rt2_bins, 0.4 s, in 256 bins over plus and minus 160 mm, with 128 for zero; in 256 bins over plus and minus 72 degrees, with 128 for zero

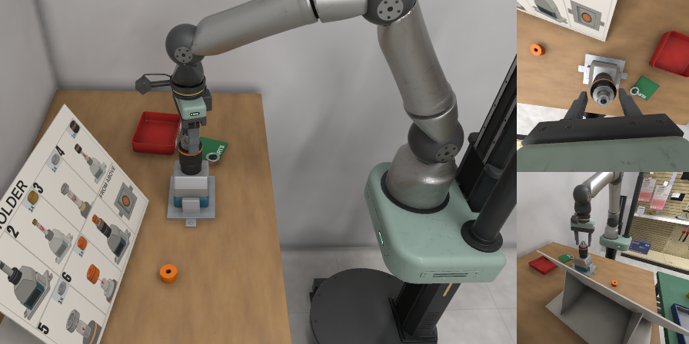R 578 -12 188, 0 0 -100, 26 -97 0, 58. Camera 528 818 868, -9 -73 -68, -100 6 7

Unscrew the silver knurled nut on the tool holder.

0 128 128 126 128 128 128 121
